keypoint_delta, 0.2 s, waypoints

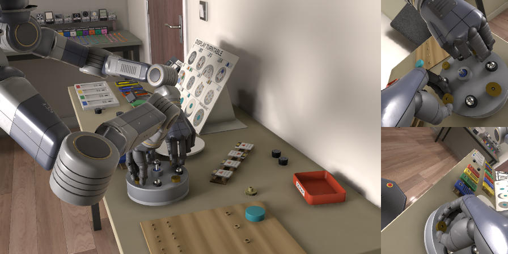R -141 531 1016, 0 100 0, -48 0 87, 15, tips 14 32 124, 24 63 125, 6 61 124, -10 40 60, -21 39 55. L -55 532 1118, 0 100 1, -39 -1 92, 15, tips 15 -32 123, 24 -63 125, 6 -61 124, -10 -41 61, -21 -40 55. Base. Camera 596, -1 36 93, 100 2 0

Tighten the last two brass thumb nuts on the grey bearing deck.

R500500500484500509514500488t502512497i499493498m500497499r500500498l500501498 L500500499513499488486499511t502483494i498511496m500507497r500499497l500500499 B500500500
